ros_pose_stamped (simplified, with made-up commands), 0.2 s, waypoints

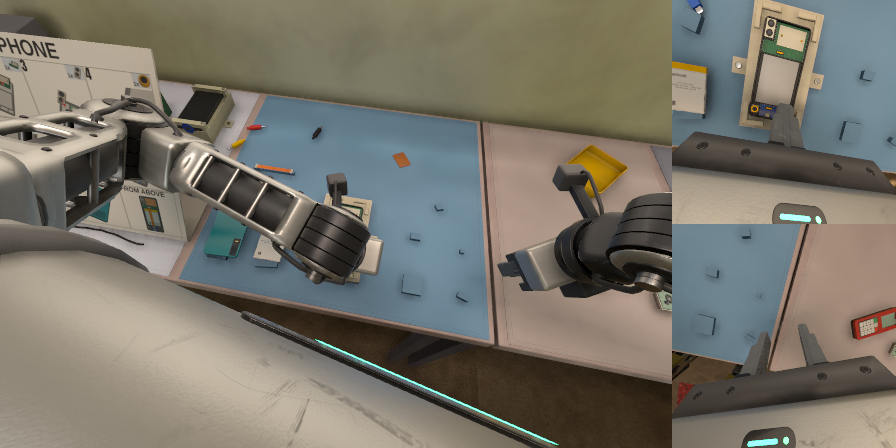R 361 -167 94, 30 5 -95, 62 -77 15, 40. L 298 90 39, 35 6 -93, 16 -99 0, 0. Base. Head 22 60. Camera 102 25 501, 46 19 -87, 38 -93 0
right_pose: {position: {x: 0.3609, y: -0.1672, z: 0.0937}, orientation: {x: 0.927, y: 0.341, z: 0.152, w: 0.027}}
right_gripper: {position: 0.0400}
left_pose: {position: {x: 0.2977, y: 0.0899, z: 0.0395}, orientation: {x: -0.980, y: -0.077, z: -0.180, w: 0.014}}
left_gripper: {position: 0.0000}
base: {forward: 0.0000, left: 0.0000, turn_left: 0.000}
head: {pan: 0.384, tilt: 1.047}

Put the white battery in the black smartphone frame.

right_pose: {position: {x: 0.3611, y: -0.1671, z: 0.0930}, orientation: {x: 0.927, y: 0.343, z: 0.151, w: 0.023}}
left_pose: {position: {x: 0.2974, y: 0.0920, z: 0.0425}, orientation: {x: -0.980, y: -0.070, z: -0.184, w: 0.012}}
left_gripper: {position: 0.0366}
base: {forward: 0.0004, left: 0.0006, turn_left: 0.000}
head: {pan: 0.382, tilt: 1.046}
